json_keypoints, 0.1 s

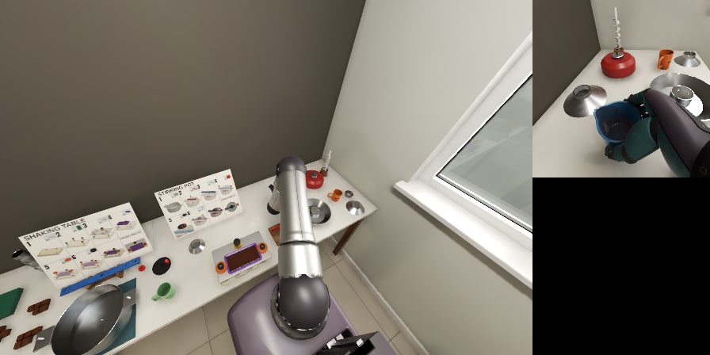R 601 -291 98, 64 -6 -76, -9 -100 0, 69, tips 15 9 125, 21 96 127, 4 90 126, -12 89 122, -28 91 108. Base. Camera 16 115 990, 63 -32 -71, -46 -89 0
{"arm": {"points": [524.3, -283.7, 189.9, 605.3, -246.6, 98.1, 597.6, -334.9, 98.3], "thumb": [15.4, 9.3, 125.0], "index": [20.6, 95.6, 127.0], "middle": [4.3, 90.3, 126.4], "ring": [-12.4, 89.2, 121.6], "little": [-27.7, 91.5, 108.1]}, "base": [0.0, 0.0, 0.000]}

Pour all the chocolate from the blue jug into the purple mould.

{"arm": {"points": [524.9, -282.7, 191.1, 605.1, -253.5, 99.3, 598.8, -326.0, 99.5], "thumb": [17.9, 41.1, 119.9], "index": [20.8, 89.4, 127.7], "middle": [4.6, 74.4, 124.9], "ring": [-12.4, 85.7, 121.7]}}
